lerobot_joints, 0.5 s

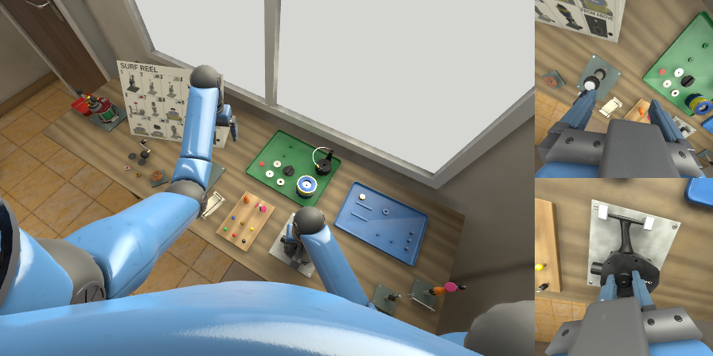R joints -32 -12 109 0 -97 33, 320 -67 69, 0 0 -100, -3 -100 0, 30. L joints 2 32 78 0 -110 -2, 616 235 217, 0 0 -100, 0 -100 0, 94. Torso joints 788. Base. Camera 95 8 896, 48 6 -87, 12 -99 0
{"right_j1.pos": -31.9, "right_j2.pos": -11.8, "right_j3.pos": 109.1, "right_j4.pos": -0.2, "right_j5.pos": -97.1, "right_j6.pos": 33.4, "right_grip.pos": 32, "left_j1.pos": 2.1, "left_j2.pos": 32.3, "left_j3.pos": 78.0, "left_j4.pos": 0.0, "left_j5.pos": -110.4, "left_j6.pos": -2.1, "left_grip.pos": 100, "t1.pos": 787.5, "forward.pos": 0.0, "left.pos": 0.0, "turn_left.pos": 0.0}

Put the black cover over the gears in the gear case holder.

{"right_j1.pos": -32.8, "right_j2.pos": -12.1, "right_j3.pos": 109.1, "right_j4.pos": -0.4, "right_j5.pos": -96.6, "right_j6.pos": 34.5, "right_grip.pos": 0, "left_j1.pos": 2.1, "left_j2.pos": 32.3, "left_j3.pos": 78.1, "left_j4.pos": 0.0, "left_j5.pos": -110.4, "left_j6.pos": -2.1, "left_grip.pos": 100, "t1.pos": 787.5, "forward.pos": 0.0, "left.pos": -0.1, "turn_left.pos": 0.0}
